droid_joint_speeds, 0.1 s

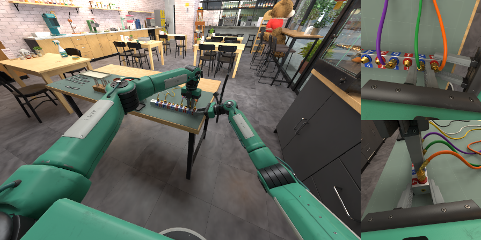R joints 57 4 -36 57 -91 65 -61, 768 90 20, 12 92 -38, 99 -13 0, 35. L joints 94 14 -94 50 -85 90 23, 779 130 50, -1 -1 -100, -21 -98 1, 15. Torso joints 475. Camera 139 23 473, 74 20 -64, 26 -97 0

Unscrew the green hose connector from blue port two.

[0.00, 0.00, 0.00, 0.00, 0.00, 0.00, 0.00, 0.78, 0.00, 0.05, 0.01, 0.06, 0.04, -0.06, 2.13, 0.93, 0.000]
